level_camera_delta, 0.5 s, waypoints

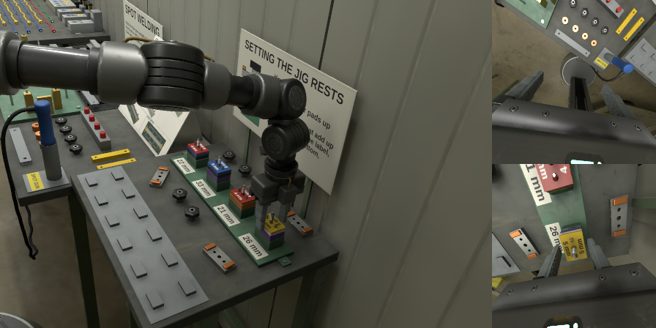R 117 609 741, 0 100 0, 85 0 53, 50. L -630 334 1094, 0 100 0, 79 0 -61, 110. Base. Camera 683, 5 53 84, 100 -10 0

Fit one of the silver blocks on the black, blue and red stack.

R495457497500499500500 L500500500 B500500500
